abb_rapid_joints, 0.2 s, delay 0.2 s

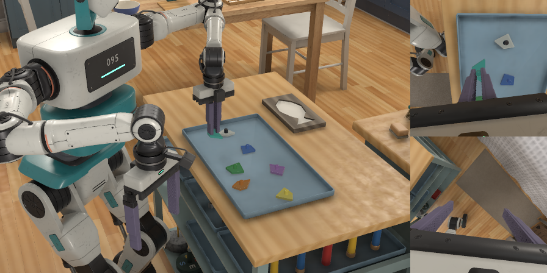R joints 101 50 -91 81 -84 99 -148, 526 -324 223, 0 0 -100, 0 -100 0, 128. L joints 90 80 -103 139 -100 81 32, 290 299 83, -1 0 -100, 45 89 0, 12. Torso joints 321. Base. Camera 1142 -1077 1032, -46 72 -52, 84 54 -1
T_ROB_R: MoveAbsJ [100.9,49.6,-90.8,81.1,-84.1,98.6,-148.1], vmax, fine, tool0;
T_ROB_R: g_MoveTo 128.0;
T_ROB_L: MoveAbsJ [89.9,80.2,-103.2,138.6,-99.8,81.5,32.4], vmax, fine, tool0;
T_ROB_L: g_MoveTo 12.1;
Set_torso [321.3];
Set_base [0.0,0.0,0.0];

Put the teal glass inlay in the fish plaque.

T_ROB_R: MoveAbsJ [100.9,49.7,-90.7,81.4,-84.1,98.5,-147.9], vmax, fine, tool0;
T_ROB_L: MoveAbsJ [89.9,80.4,-103.2,138.9,-100.0,81.4,32.5], vmax, fine, tool0;
T_ROB_L: g_MoveTo 0.3;
Set_base [-2.9,0.0,0.0];
